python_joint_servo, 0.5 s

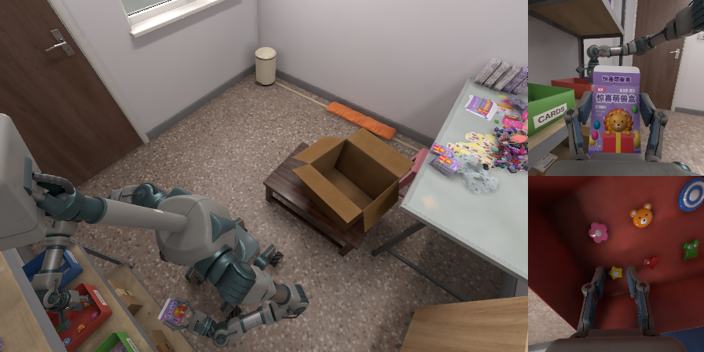R joints 97 51 -91 95 -100 79 -27, 569 -282 589, 0 0 -100, 95 -31 0, 36. L joints -7 33 -16 126 -46 45 -109, 326 60 676, 29 -92 27, -95 -30 1, 71. Torso joints 110. Base. Camera 121 370 1682, -43 -36 -83, -63 77 -1
right.servo_j([1.690, 0.892, -1.587, 1.663, -1.747, 1.381, -0.471])
right.gripper.move(0.036)
left.servo_j([-0.125, 0.578, -0.283, 2.199, -0.800, 0.779, -1.902])
left.gripper.move(0.071)
torso.move(0.110)
base.move(0.000, 0.000, 0.000)

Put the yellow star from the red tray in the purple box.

right.servo_j([1.672, 0.883, -1.592, 1.645, -1.757, 1.363, -0.477])
left.servo_j([-0.123, 0.578, -0.284, 2.198, -0.801, 0.778, -1.901])
left.gripper.move(0.066)
